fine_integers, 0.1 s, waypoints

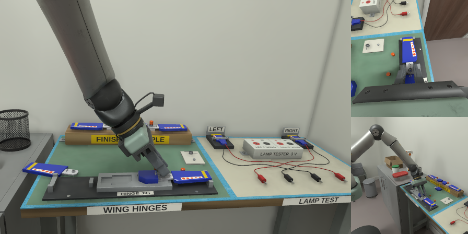R 538 -364 45, -1 -62 -78, -100 2 0, 19. Base. Camera -27 -258 356, 93 -21 -30, -19 -98 9
53800,-36449,4531,18180,-18484,6330,1938,0,0,0

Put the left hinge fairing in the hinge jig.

57670,-35123,6670,18167,-18510,6410,1538,33,-1,0
